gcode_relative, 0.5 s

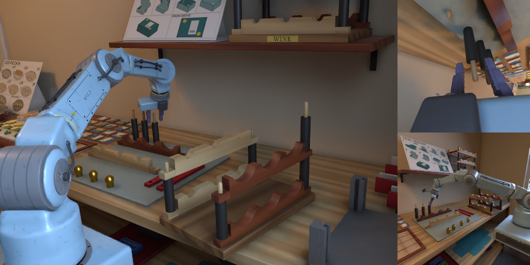R 741 338 115, 19 32 -93, -87 49 0, 35. Camera -258 -655 492, 74 60 -30, 61 -79 -6

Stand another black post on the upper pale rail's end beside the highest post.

G91 G1 X1.6 Y10.3 Z-28.4 A0.1 B0.3 C-0.3 S35.0
